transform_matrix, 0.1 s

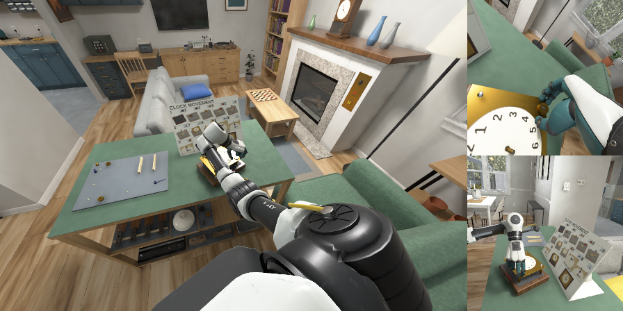R 516 -394 97, 0 0 -100, -31 -95 0, 31, tips 14 22 124, 24 68 125, 6 68 125, -10 42 57, -22 41 52. Base. Head -35 46. Camera 59 -50 698, 57 -40 -72, -58 -81 0
matrix: 0.951 -0.309 -0.003 0.516 -0.309 -0.951 0.005 -0.394 -0.004 -0.003 -1.000 0.097; gripper: 0.031; thumb: 0.014 0.022 0.124; index: 0.024 0.068 0.125; middle: 0.006 0.068 0.125; ring: -0.010 0.042 0.057; little: -0.022 0.041 0.052
base: 0.000 0.000 0.000
head: -0.619 0.800

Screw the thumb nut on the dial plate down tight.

matrix: 0.982 0.191 0.002 0.515 0.191 -0.982 0.000 -0.395 0.002 0.000 -1.000 0.096; gripper: 0.032; thumb: 0.015 0.025 0.125; index: 0.024 0.072 0.125; middle: 0.006 0.070 0.126; ring: -0.010 0.041 0.061; little: -0.021 0.040 0.058
